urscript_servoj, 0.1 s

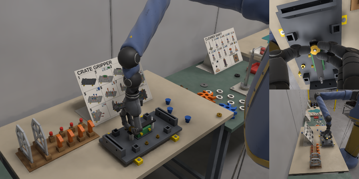R joints 95 34 -127 116 -57 -11 -148, 615 -172 92, 1 0 -100, 72 -70 0, 14, tips 0 -20 157, 15 17 159, -15 17 159. Torso joints 917. Base. Camera 273 826 919, 27 -82 -50, -95 -32 1
servoj([1.6515, 0.5869, -2.2223, 2.0183, -0.9862, -0.1975, -2.5868])
rq_move(231)
set_thumb([0.000, -0.020, 0.157])
set_index([0.015, 0.017, 0.159])
set_middle([-0.015, 0.017, 0.159])
set_torso([0.917])
set_base([0.000, 0.000, 0.0000])

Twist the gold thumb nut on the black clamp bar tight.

servoj([1.6230, 0.6025, -2.1813, 2.0142, -1.0195, -0.2077, -2.3529])
rq_move(255)
set_thumb([0.000, -0.011, 0.153])
set_index([0.015, 0.008, 0.155])
set_middle([-0.015, 0.007, 0.155])
set_torso([0.919])
set_base([0.000, 0.000, 0.0001])
